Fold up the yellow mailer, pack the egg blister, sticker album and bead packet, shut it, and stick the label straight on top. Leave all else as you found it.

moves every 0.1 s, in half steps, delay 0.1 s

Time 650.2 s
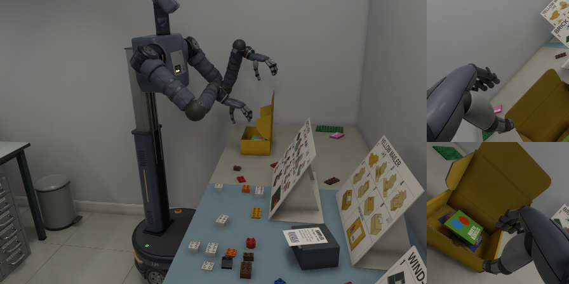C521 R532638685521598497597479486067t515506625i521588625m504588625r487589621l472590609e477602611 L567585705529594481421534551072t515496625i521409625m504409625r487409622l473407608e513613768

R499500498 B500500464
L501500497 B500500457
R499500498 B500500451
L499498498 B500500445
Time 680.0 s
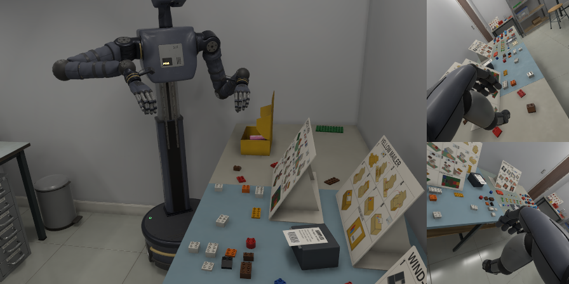C521 R431596597514597481556476421067t515506625i521588625m504588625r487589621l472590609e330556640 L525616658491591460505541591042t515480624i521423625m504423625r487423621l473421609e508618765

L465480428505480492500t500500501m500502501e510518421
L467472428512474497500t500499500i500501500m500501499r500503500l500503500e516518396
L474470439516474499500t500494499i500504500m500503499e516510389
L482474452517476501500t500499500i500501500m500501500e515502399
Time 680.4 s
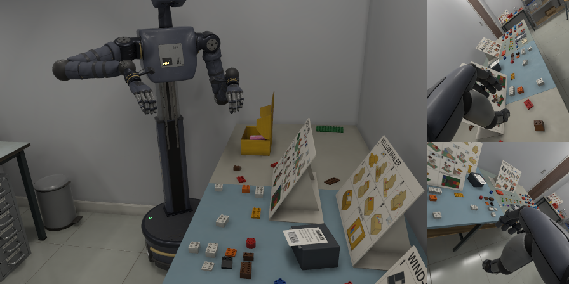C521 R431596597514597480556476421067t515506625i521588625m504588625r487589621l472590609e330556640 L517612642501592461495539592038t515478624i521426625m504424626r487427621l473425609e508623747

L490484473512484500500t500494499i500503500m500502500e511498439
Lt500503500i500501500m500502500
Lt500503500i500501500
Lt500504501i500499500m500502500
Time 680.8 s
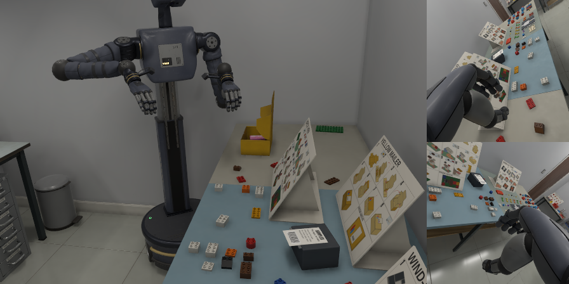C521 R431597597514597481556476421067t515506625i521588625m504588625r487589621l472590609e330556640 L515609636505595470484531594031t515474624i521429625m504426625r487427621l473426609e510623733

hold
hold
L501500497
hold
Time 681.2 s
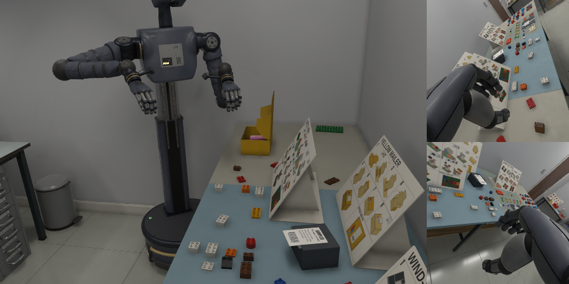C521 R431596597514597481556476421067t515506625i521588625m504588625r487589621l472590609e330556641 L515609636505595469484531594035t515478624i521428625m504428625r487427621l473426609e510623733

hold
L500500500
hold
hold
